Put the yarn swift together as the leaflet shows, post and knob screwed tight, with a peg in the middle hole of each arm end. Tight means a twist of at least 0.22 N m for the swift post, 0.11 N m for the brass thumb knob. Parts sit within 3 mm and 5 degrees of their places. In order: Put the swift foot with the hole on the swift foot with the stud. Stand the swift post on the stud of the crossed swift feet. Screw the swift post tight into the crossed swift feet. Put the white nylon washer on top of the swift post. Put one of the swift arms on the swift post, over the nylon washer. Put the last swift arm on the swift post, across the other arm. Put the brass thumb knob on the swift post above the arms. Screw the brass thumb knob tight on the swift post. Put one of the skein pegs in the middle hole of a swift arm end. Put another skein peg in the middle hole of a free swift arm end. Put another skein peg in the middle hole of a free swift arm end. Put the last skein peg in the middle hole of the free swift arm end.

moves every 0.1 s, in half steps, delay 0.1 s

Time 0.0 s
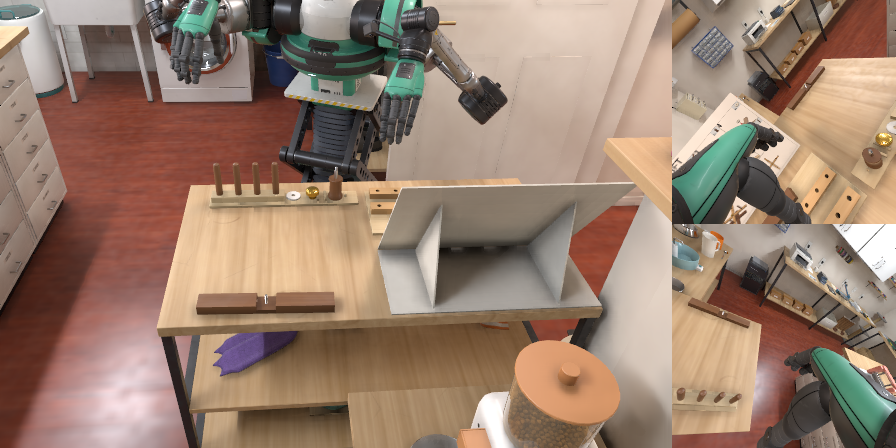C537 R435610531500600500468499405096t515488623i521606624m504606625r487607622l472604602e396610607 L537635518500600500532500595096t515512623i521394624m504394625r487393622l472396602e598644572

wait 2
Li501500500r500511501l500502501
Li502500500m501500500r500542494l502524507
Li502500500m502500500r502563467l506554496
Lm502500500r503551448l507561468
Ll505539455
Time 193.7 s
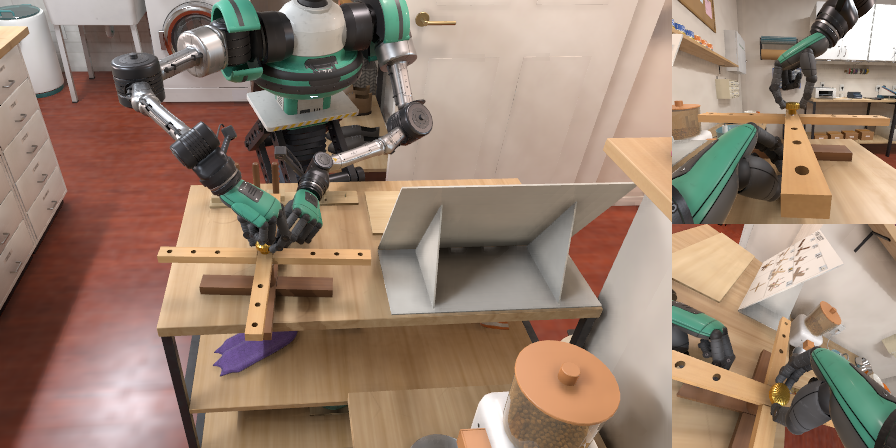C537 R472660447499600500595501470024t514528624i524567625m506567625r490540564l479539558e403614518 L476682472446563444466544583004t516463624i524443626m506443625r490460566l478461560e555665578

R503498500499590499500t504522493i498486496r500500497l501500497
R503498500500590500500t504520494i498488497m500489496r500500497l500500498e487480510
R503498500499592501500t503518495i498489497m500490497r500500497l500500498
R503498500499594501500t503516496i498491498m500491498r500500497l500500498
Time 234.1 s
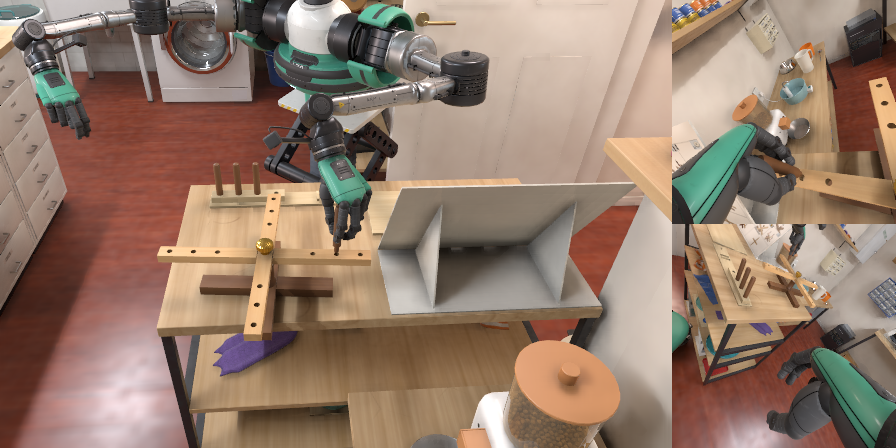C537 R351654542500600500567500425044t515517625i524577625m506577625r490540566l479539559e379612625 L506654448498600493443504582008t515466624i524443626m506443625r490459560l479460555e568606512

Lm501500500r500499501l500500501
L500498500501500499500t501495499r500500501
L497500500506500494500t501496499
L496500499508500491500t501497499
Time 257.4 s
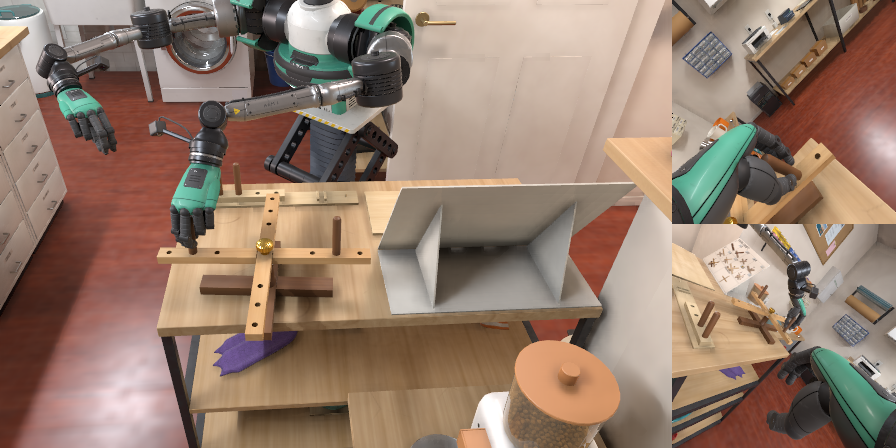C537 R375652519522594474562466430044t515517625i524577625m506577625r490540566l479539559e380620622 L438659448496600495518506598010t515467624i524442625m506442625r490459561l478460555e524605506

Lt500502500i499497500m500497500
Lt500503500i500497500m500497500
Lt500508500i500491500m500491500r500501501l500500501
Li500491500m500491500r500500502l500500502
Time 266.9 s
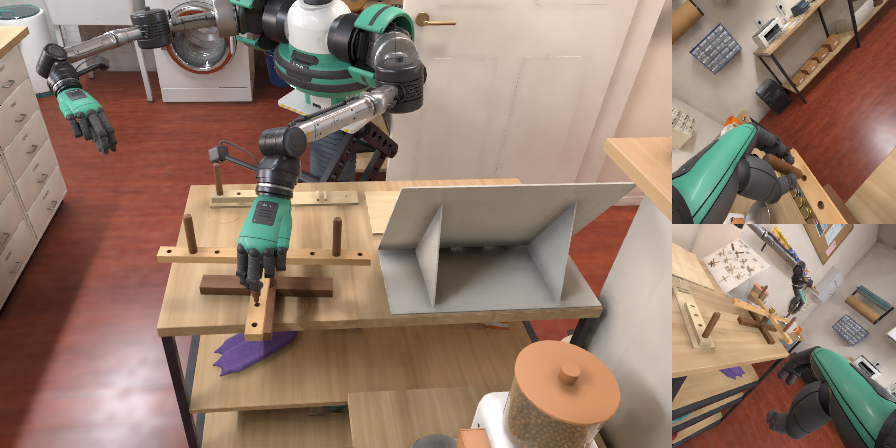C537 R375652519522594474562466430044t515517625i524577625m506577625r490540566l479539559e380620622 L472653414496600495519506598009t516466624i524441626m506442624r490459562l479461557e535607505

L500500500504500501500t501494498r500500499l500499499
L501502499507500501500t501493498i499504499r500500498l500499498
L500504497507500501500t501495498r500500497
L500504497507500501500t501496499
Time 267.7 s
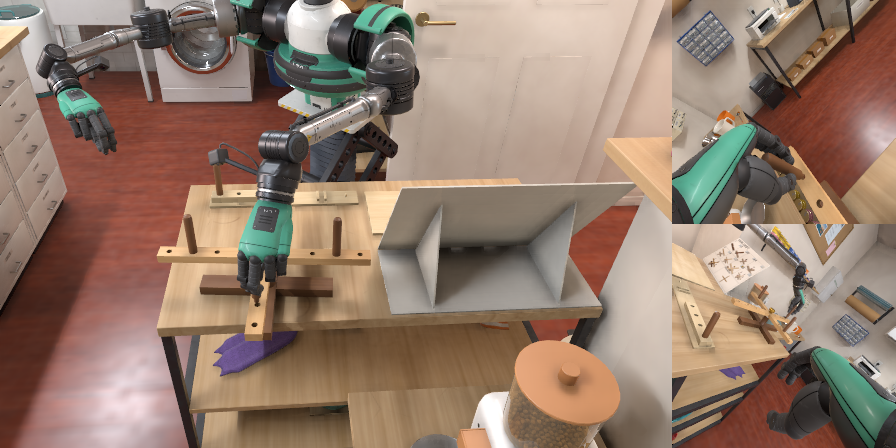C537 R375652519522594474562466430044t515517625i524577625m506577625r490540566l479539559e380620622 L472654414495600503519498598009t516465624i524441626m506442625r490459560l479460555e530608505

Li500503499
hold
hold
L503500497
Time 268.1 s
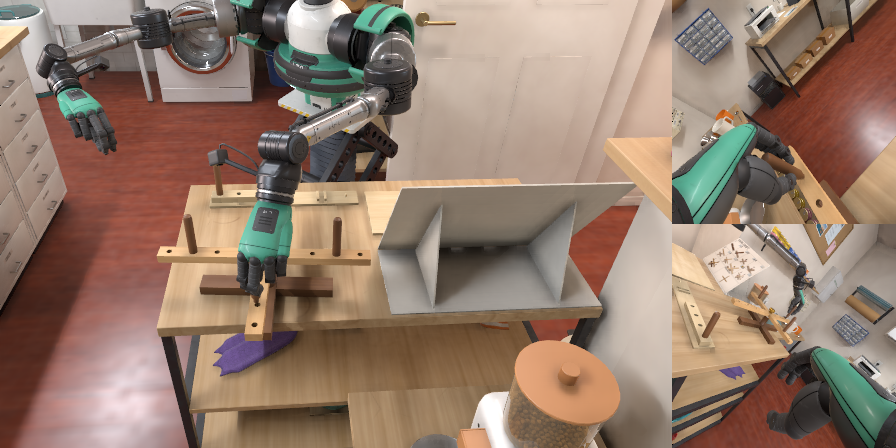C537 R375652519522594474562466430044t515517625i524577625m506577625r490540566l479539559e380620622 L472654414495600503519498598009t516465624i524441625m506442625r490459560l479460555e530608505

L504502496
hold
hold
L500500500
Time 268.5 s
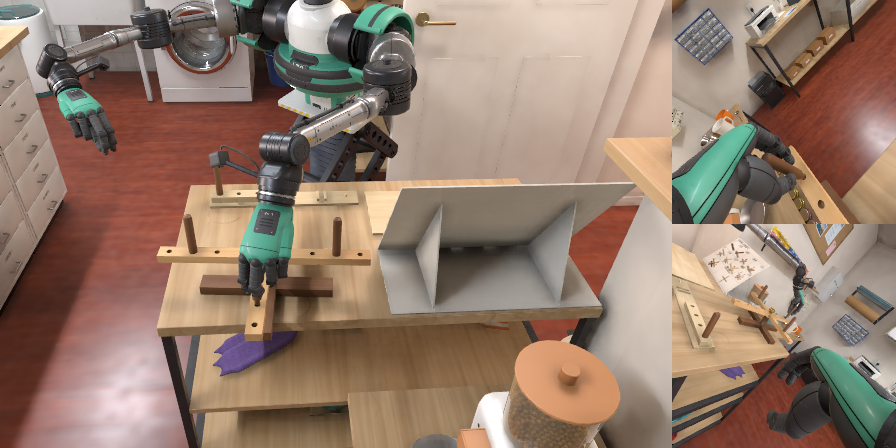C537 R375652519522594474562466430044t515517625i524577625m506577625r490540566l479539559e380620622 L473655413495600503519498598009t516465624i524441625m506442625r490459560l479460555e529608505

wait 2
L500502500
L500506500
L500508500
L500508500
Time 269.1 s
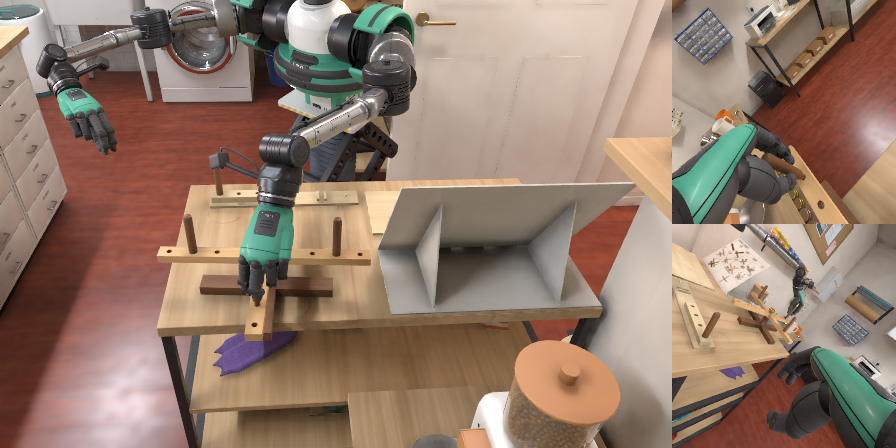C537 R375652519522594474562466430044t515517625i524577625m506577625r490540566l479539559e380620622 L473655413495600503519498598009t516465624i524441625m506442625r490459560l479460555e529609505

hold
hold
hold
L501504501
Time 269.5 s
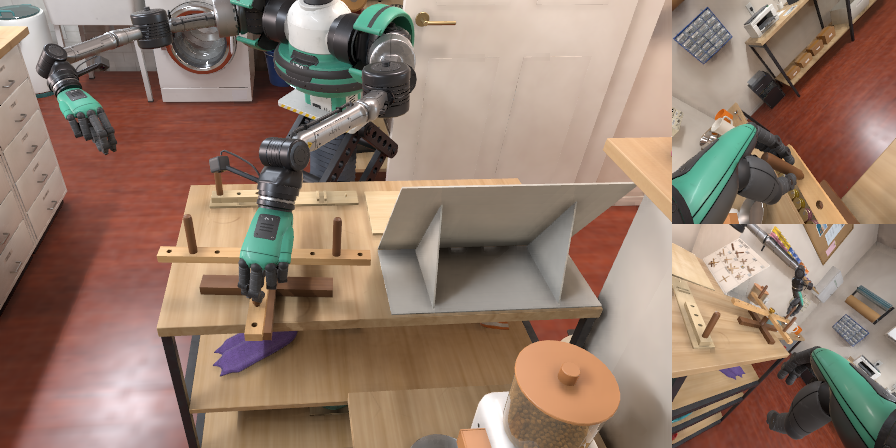C537 R375652519522594474562466430044t515517625i524577625m506577625r490540566l479539559e380620622 L473657413495600503519498598009t516465624i524441625m506442625r490459560l479460555e529609505

L501510501
L500512500
L500510500
L500506500
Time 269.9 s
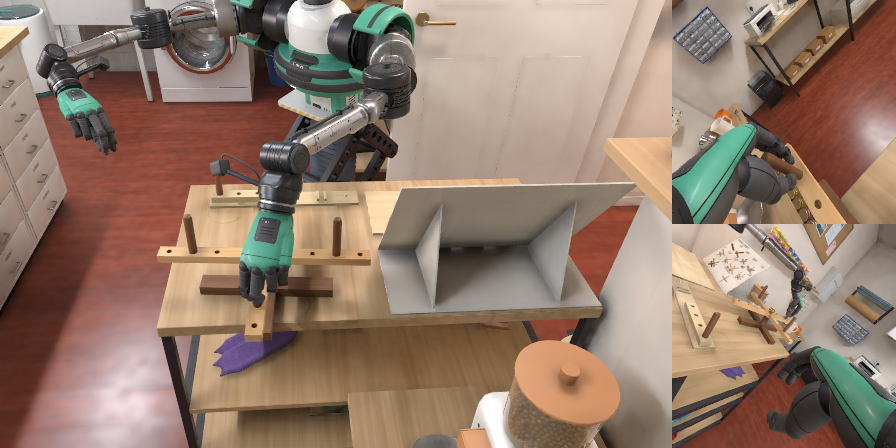C537 R375652519522594474562466430044t515517625i524577625m506577625r490540566l479539559e380620622 L473659413495600503519498598009t516465624i524441625m506442625r490459560l479460555e529610505

hold
hold
L500500503494500497500e513488501
L499500507489500497500e525484497
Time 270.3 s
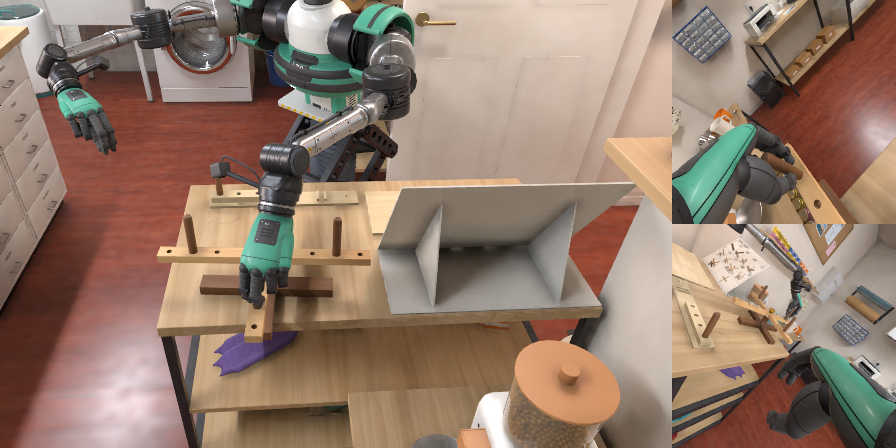C537 R375652519522594474562466430044t515517625i524577625m506577625r490540566l479539559e380620622 L473659413495600503519498598009t516465624i524441625m506442625r490459560l479460555e529610505

L500500506491500497500
hold
hold
hold
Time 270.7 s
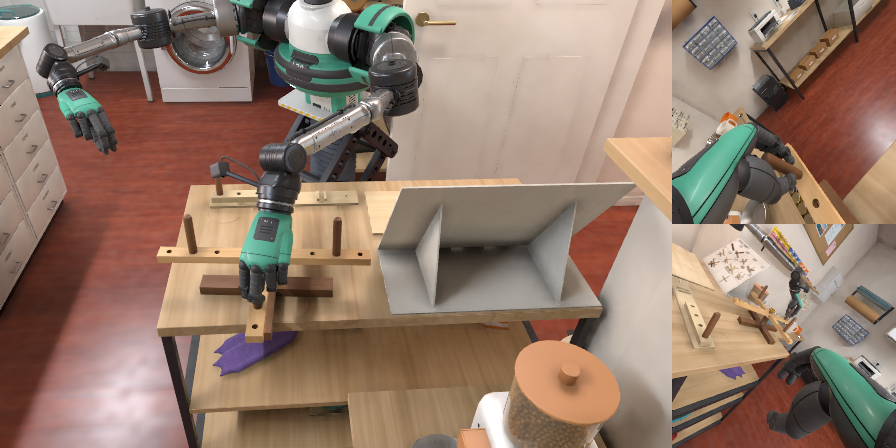C537 R375652519522594474562466430044t515517625i524577625m506577625r490540566l479539559e380620622 L473660414497600498519503598009t516465624i524441625m506442625r490459560l479460555e533608505

Lt500498500i500501500m500501500
Lt501500500i500501500m500501500
Lt500501500i500499500m500499500
Lt500502500i500498500m500498500
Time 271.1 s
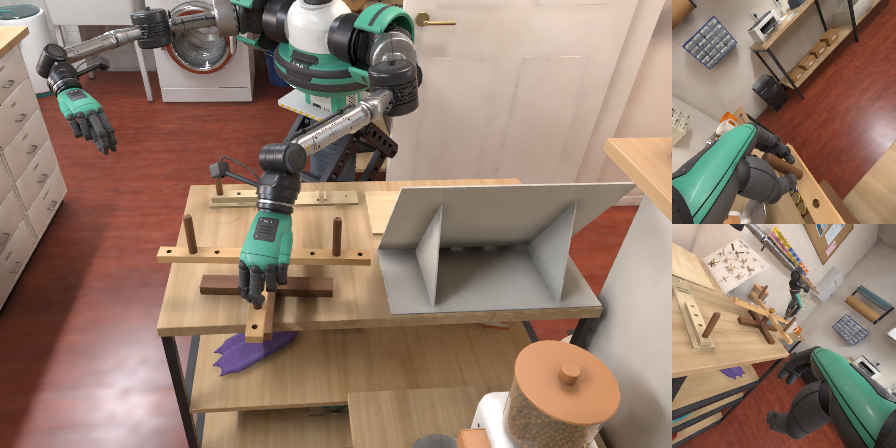C537 R375652519522594474562466430044t515517625i524577625m506577625r490540566l479539559e380620622 L473660414497600498519503598010t516466625i524440626m506442625r490459560l479460555e533608505

Lt500502500i500497500m500497500
Lt500503500i500497500m500496500
Lt500508500i500492500m500491500r500500502l500500502
Lt500508500i499492500m500490500
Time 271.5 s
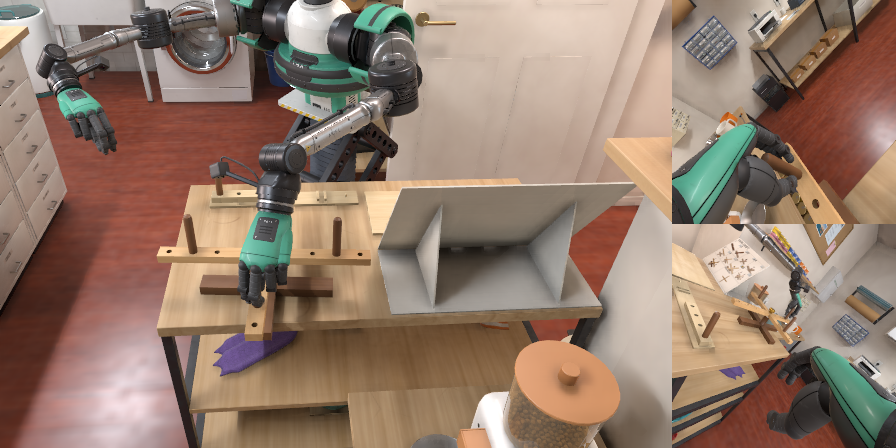C537 R375652519522594474562466430044t515517625i524577625m506577625r490540566l479539559e380620622 L473660414497600498519503598019t516470625i524436626m506437625r490459561l479460555e533608505

Lm500493500
Lt499503500r500500502l500500502
hold
Lr499500502
L500484500l500501501
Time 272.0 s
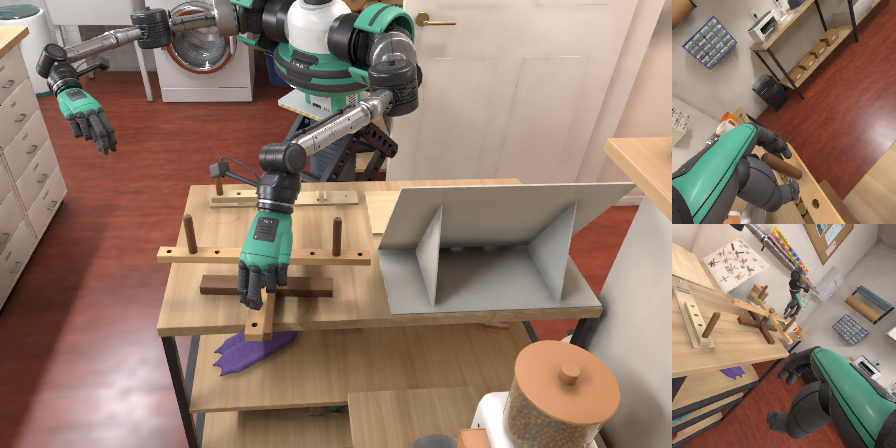C537 R375652519522594474562466430044t515517625i524577625m506577625r490540566l479539559e380620622 L473660414497600498519503598032t515476625i523430626m506430625r490459563l478460558e533608505

L500458500r500500502
L500430503r500501501
L500408506r500501501l501500501
L492412523l501500501
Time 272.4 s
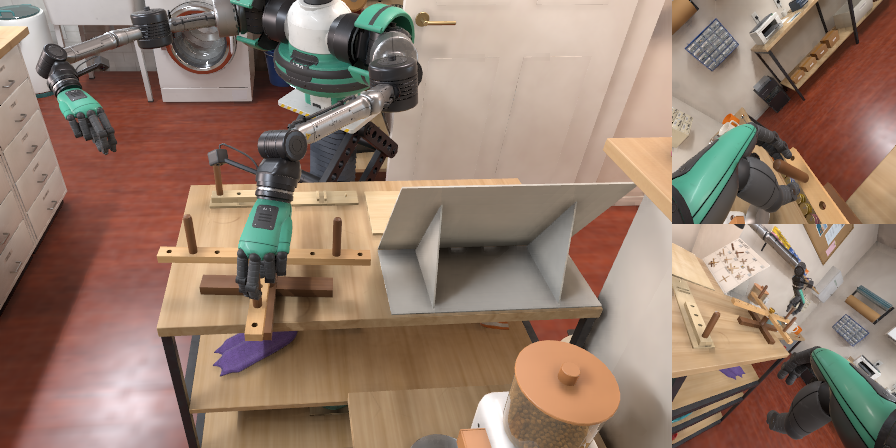C537 R375652519522594474562466430044t515517625i524577625m506577625r490540566l479539559e380620622 L473651414497600498519503598032t515477625i523430626m506430625r490459565l478461559e532606505

L480440556
L473474583
L471500594501502499500e550486503
L468516600e541490503
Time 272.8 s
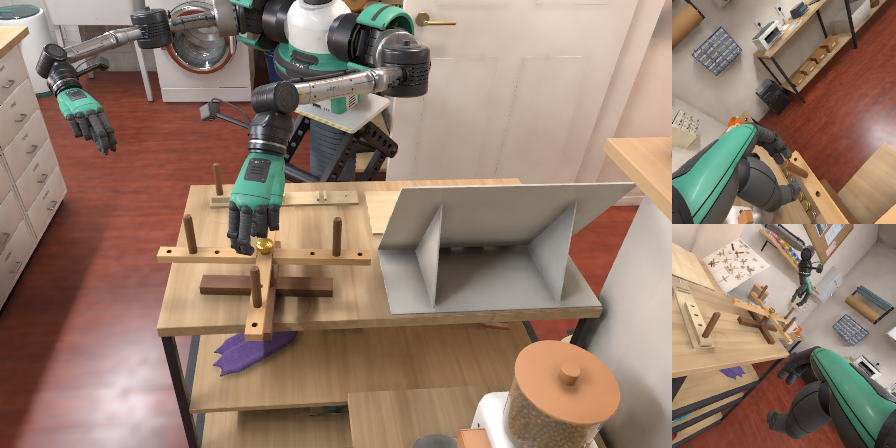C537 R375652519522594474562466430044t515517625i524577625m506577625r490540566l479539559e381620622 L468638427497600497519503598032t515477625i523430626m506430625r490460566l479461560e541599507

L465520600e527490507
L465520600503502500500
L467520601504502499500
L467516601504502499500
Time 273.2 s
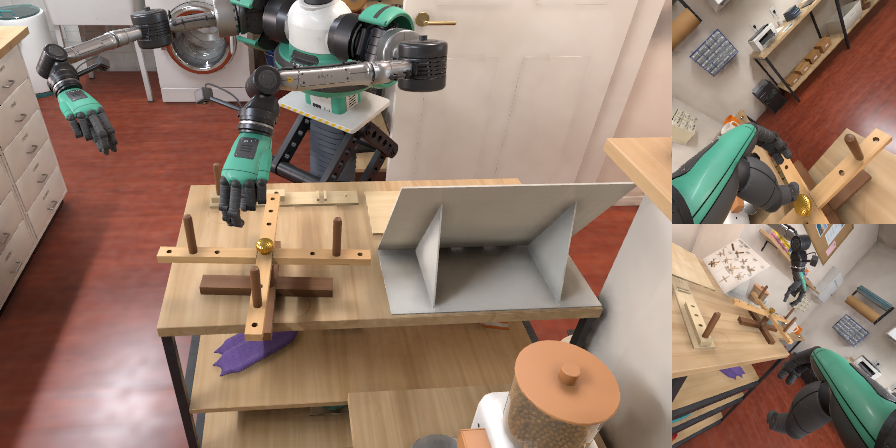C537 R375653519522594474562466430044t515517625i524577625m506577625r490540566l479539559e380620622 L462641446497600497520503598032t515477625i523430626m506430625r490460566l479461560e546598507

L465518603
L464520601e486492500
L464520601504502499500e480488500
L467518601
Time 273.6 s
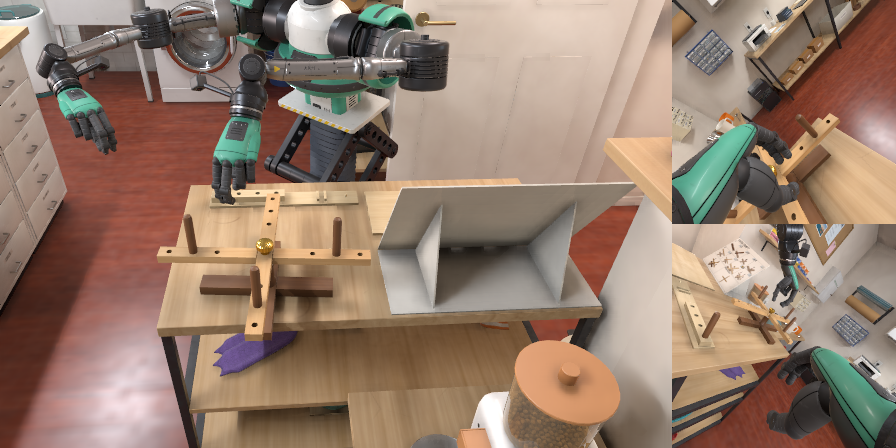C537 R375652519522594474562466430044t515517625i524577625m506577625r490540566l479539559e380620622 L454645470498600498521502598032t515477625i523430626m506430625r490460566l479461560e544596507

L467516601
L467518598501502499500
L467516598e453488502
L465516600503502497500e449486504
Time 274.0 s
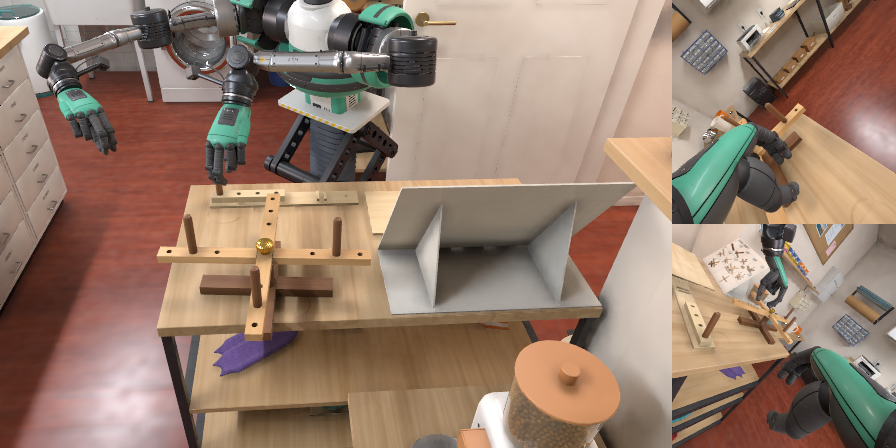C537 R375652519522594474562466430044t515517625i524577625m506577625r490540566l479539559e380620622 L447648489498600499522501598032t515477625i523430626m506430625r490460566l479461560e539595507

L465516600e442490505
L467516598501502499500e438496507
L468516597e437492511
L476524577
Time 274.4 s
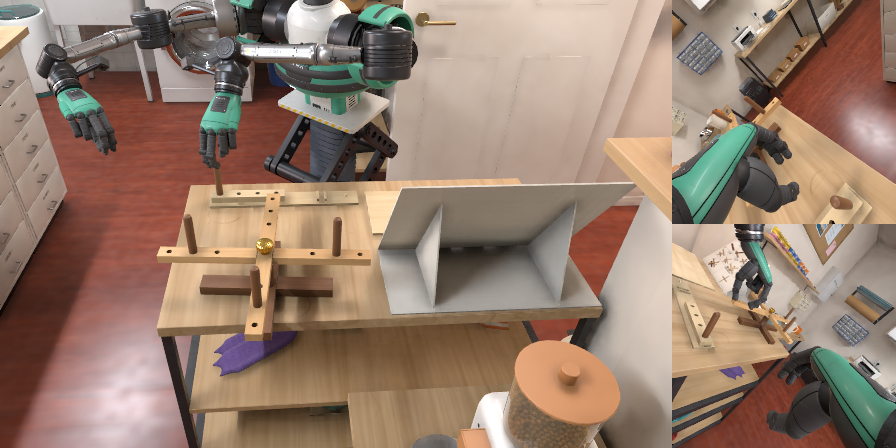C537 R375652519522594474562466430044t515517625i524577625m506577625r490540566l479539559e380620622 L440652511500600500523500597032t515477625i523430626m506430625r490460566l479461560e527593509

L487536540
L495532514
L500516503
hold
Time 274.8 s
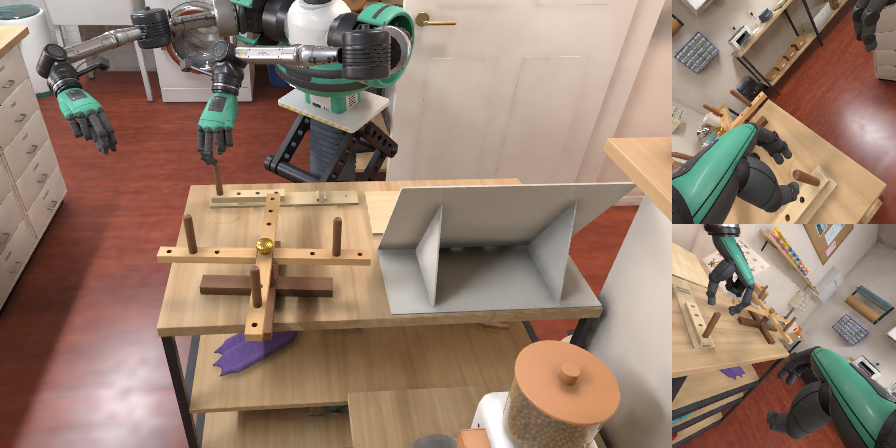C537 R375652519522594474562466430044t515517625i524577625m506577625r490540566l479539559e381620622 L436658522500600500523500597032t515477625i523430626m506430625r490460566l479461560e518594510

hold
hold
L500522500
L500548500
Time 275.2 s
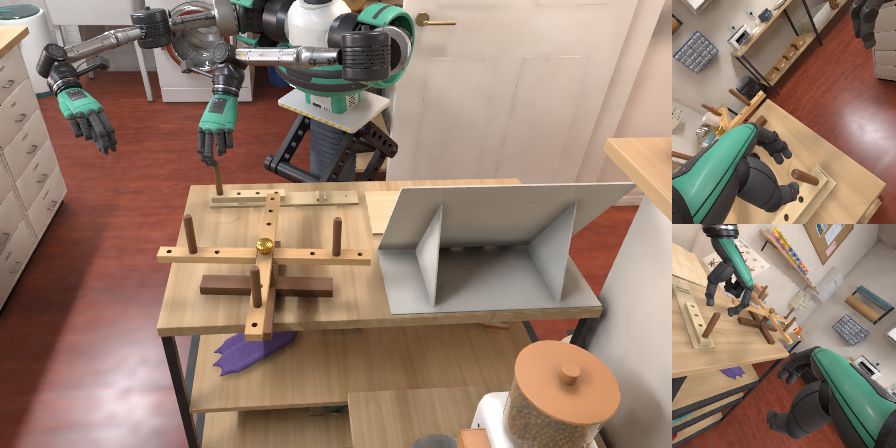C537 R375652519522594474562466430044t515517625i524577625m506577625r490540566l479539559e381620622 L436658522500600500523500597032t515477625i523430626m506430625r490460566l479461560e518595510

L500562500
L500564500500502500500e489524497
L501552501e490520499
L501534501e492514500
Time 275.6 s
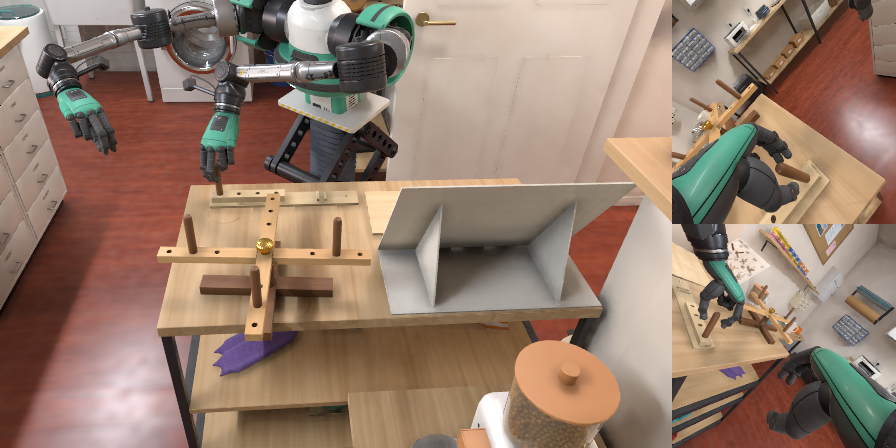C537 R375653519522594474562466430044t515517625i524577625m506577625r490540566l479539559e380620622 L436672522500600500524500597032t515477625i523430626m506430625r490460566l479461560e515601509

L500516500
L500506500
hold
hold
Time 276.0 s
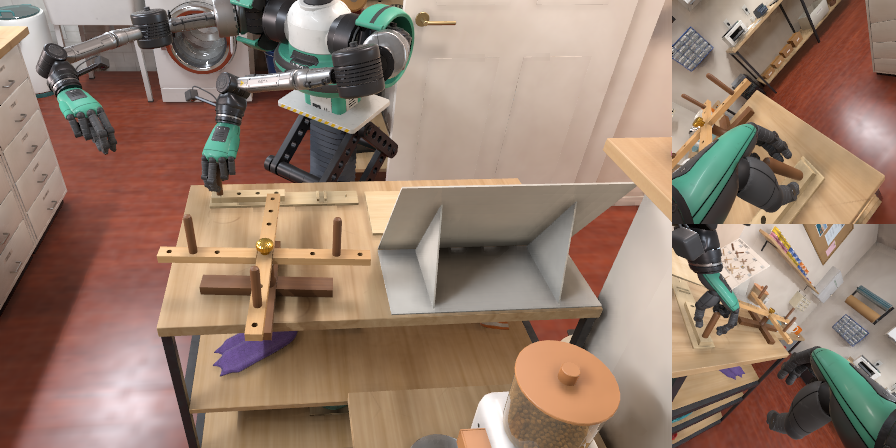C537 R375652519522594474562466430044t515517625i524577625m506577625r490540566l479539559e380620622 L436676522500600500524500597032t515477625i523430626m506430625r490460566l479461560e515602509

Lt500496500i500504500m500503500
Lt500491500i500510500m500508500
Lt500496500i500504500m500503500
Lt501494499i500504499m500503499r500500499l500500499
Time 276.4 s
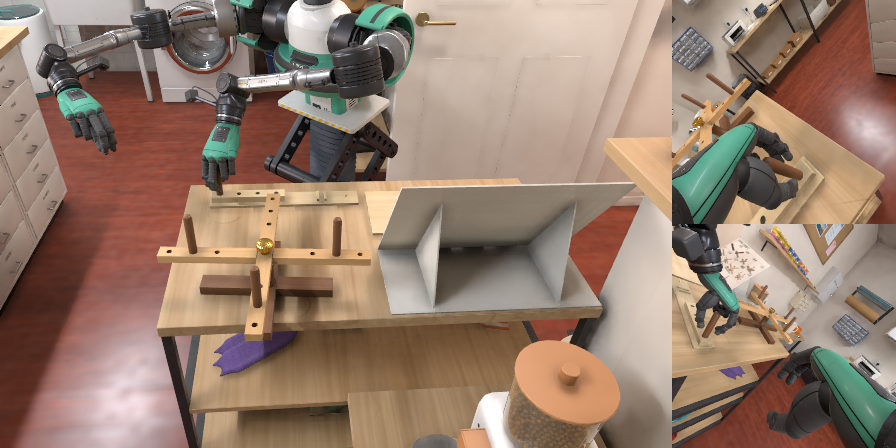C537 R375652519522594474562466430044t515517625i524577625m506577625r490540566l479539559e380620622 L436676522500600500524500597021t515471625i524436626m506435625r490460566l479461560e515602509

Lt500499500i500504500m500502500r500500501l500501500
Lt500496500i500505500m500504500
Lt500497500m500504500r500500501l500500501
Lt500499500m500501500
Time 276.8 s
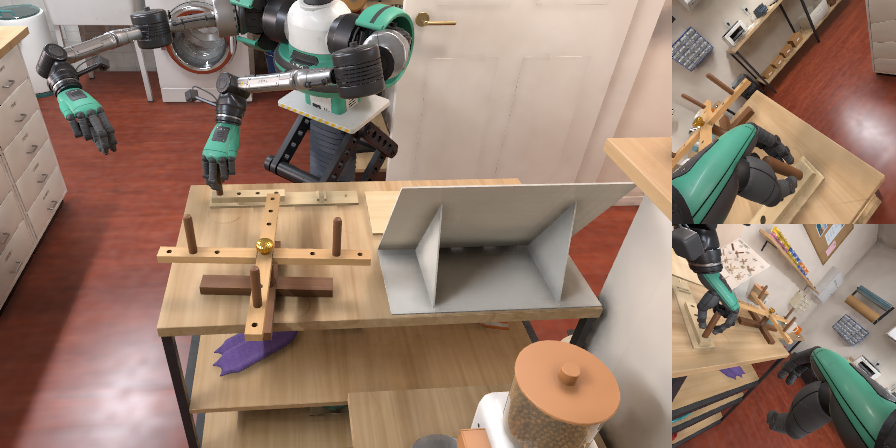C537 R375652519522594474562466430044t515517625i524577625m506577625r490540566l479539559e380620622 L436676522500600500524500597013t515468624i524441626m506438625r490460567l479461560e515602509

Lt500494498i500504499m500503499r500500498l500499499
Lt501489497i499507498m500504499r500500497l501500497
L500496500t501493498i499505498m500503499r500500497l501499497
L500486500t501494498i499505498r500500497
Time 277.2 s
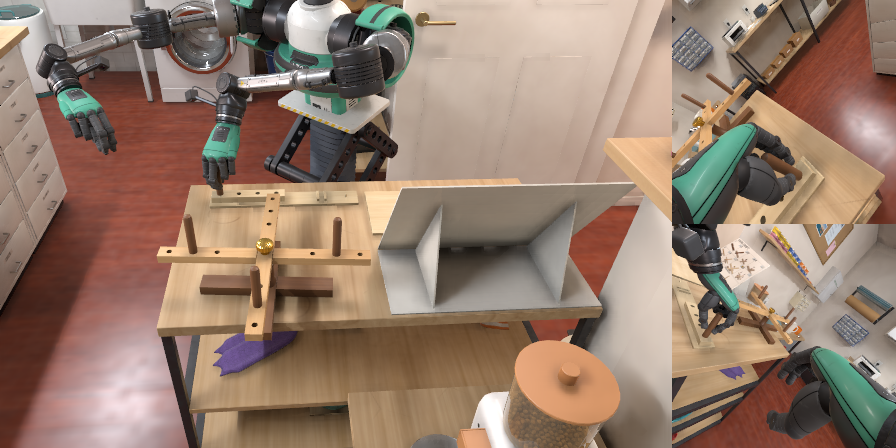C537 R375652519522594474562466430044t515517625i524577625m506577625r490540566l479539559e380620622 L436676522500600500524500597009t515465624i524442625m506441625r490460564l479461558e515602509

L501474501t501493498i499506498m500503499r500500497l501500498
L501468501r500500497l500500498
L500472500t502492498r500500497l500500498
L500484500r500500497l500500498
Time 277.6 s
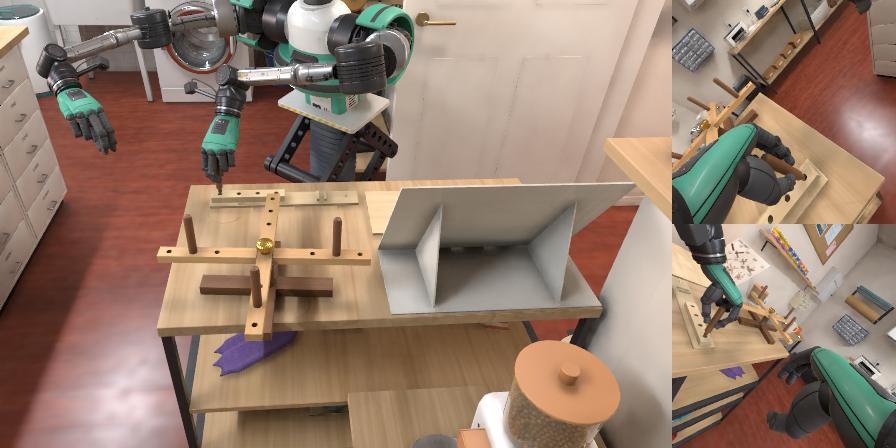C537 R375652519522594474562466430044t515517625i524577625m506577625r490540566l479539559e380620622 L436670522500600500524500597009t515465624i524443625m506441625r490460561l479460555e516600509

hold
Lr500499497l500499498
hold
L503496500t501494498m500502499l500499498
L508480491r500499499
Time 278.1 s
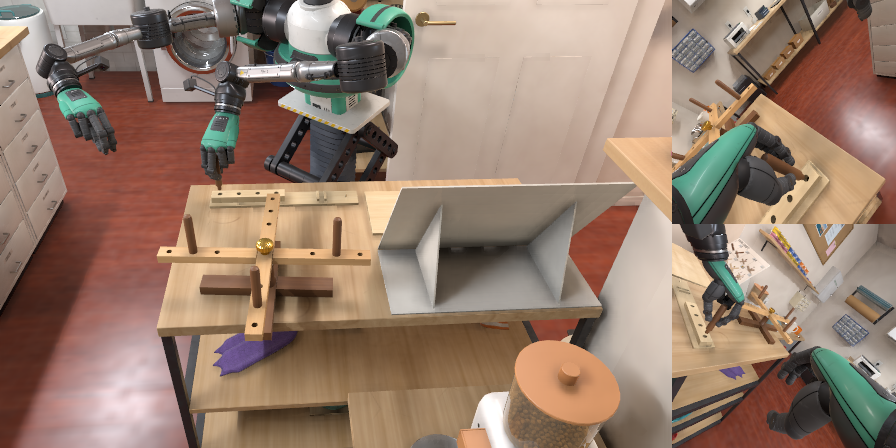C537 R375652519522594474562466430044t515517625i524577625m506577625r490540566l479539559e380620622 L436669522500600500524500597008t515465624i524442625m506441625r490459557l478459553e516599509

L518464478500498500500i499505498r500498499l500499499
L537462458e554480493
L554466441497498500500t502492498i499505499e575484491
L562468432496496501500e588492493
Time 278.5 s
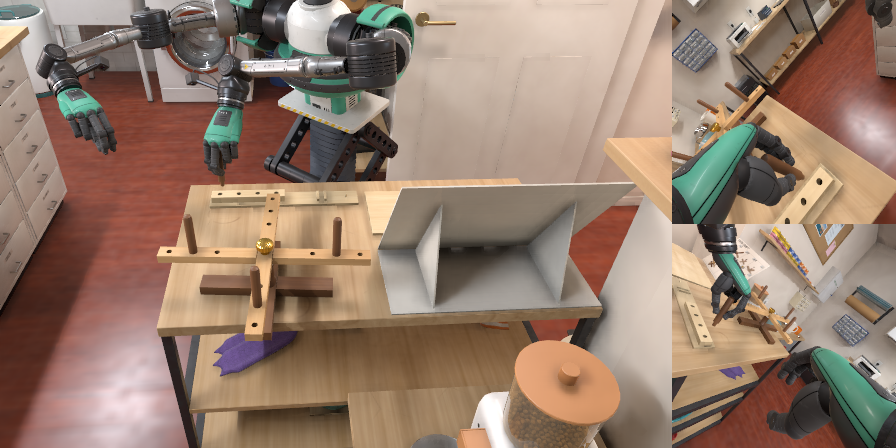C537 R375652519522594474562466430044t515517625i524577625m506577625r490540566l479539559e380620622 L442662515500600500523500597009t515466624i524443625m507441624r490458556l478458551e528596508

L564468428t502490497i499506498m499503498e588496498
L562468429497498500500t502490497i498507497
L561468431496498499500t502489497i498508497m500504498
L561468431496496499500m500503500
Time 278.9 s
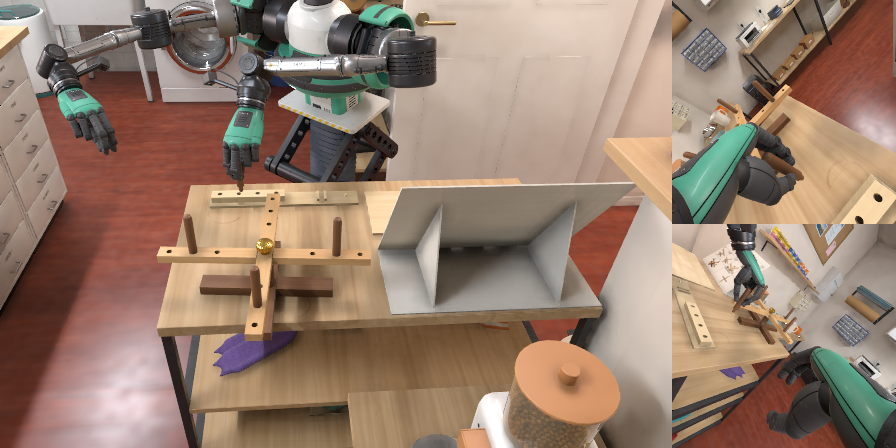C537 R375652519522594474562466430044t515517625i524577625m506577625r490540566l479539559e380620622 L454656502499600497521503598008t515465624i524443625m506442624r490457556l478458551e543596507

L562470432497496500500t502488496m500503499
L560472435496498501500e570508517
L553482440496498501500t502490497i499507498m500503499e555504517
L532504464497498500500t501492498e528512508
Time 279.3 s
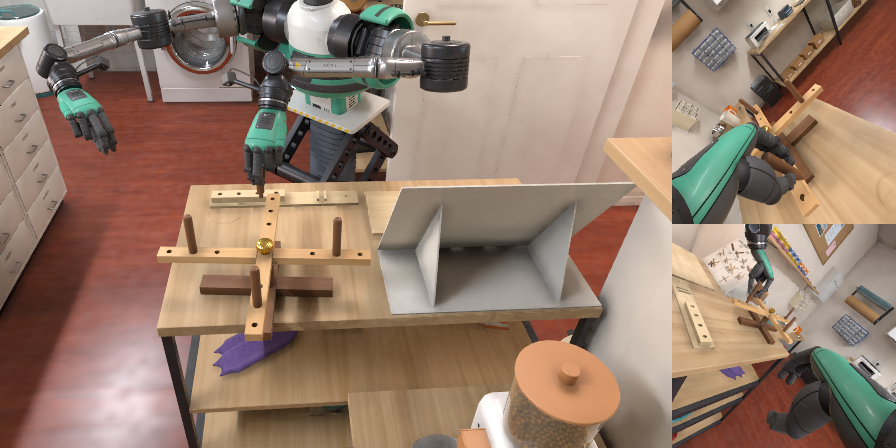C537 R375652519522594474562466430044t515517625i524577625m506577625r490540566l479539559e380620622 L467650486499600495519505598007t515464624i524442626m506442624r490457556l478458551e559598510

L512522487m500502499e510512501
L501520499t501494499i498506498m500501500
Lt501496499i499504498m500499500
Lt501497499r500500502l501501502
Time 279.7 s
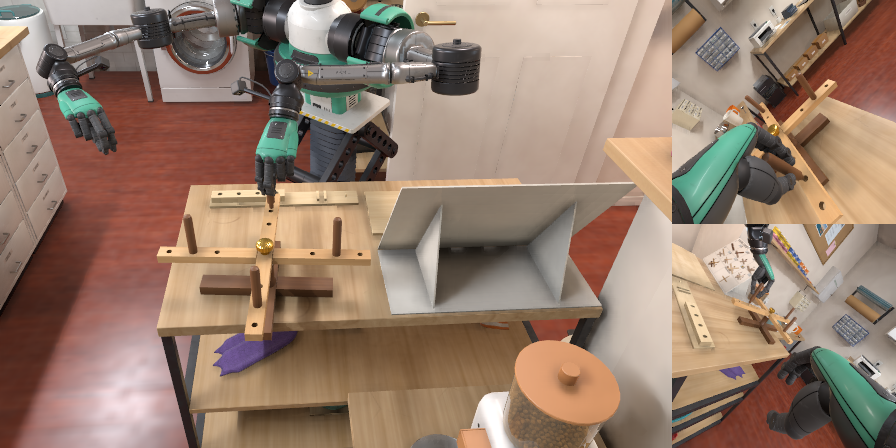C537 R375652519522594474562466430044t515517625i524577625m506577625r490540566l479539559e380620622 L472652481499600494519506598008t515465624i524443626m506442624r490457556l478458551e563600511

Li499504499r500501503
L500500500t502497499l501501503
L499504501t502495499m500501500
L500508503l500500501
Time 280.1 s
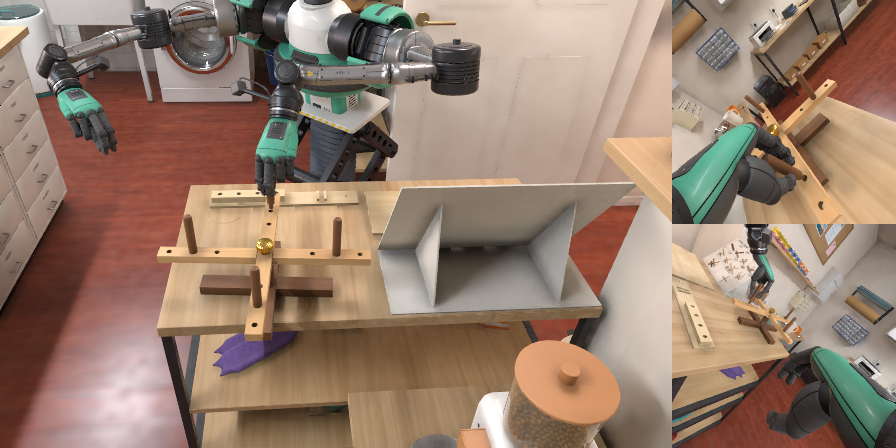C537 R375652519522594474562466430044t515517625i524577625m506577625r490540566l479539559e380620622 L472652481499600494519507598009t515466624i524442626m506441624r490458559l479459553e563600511

L500508503
L501506501t501496499
L500506500t501497499
L500508500r500500501
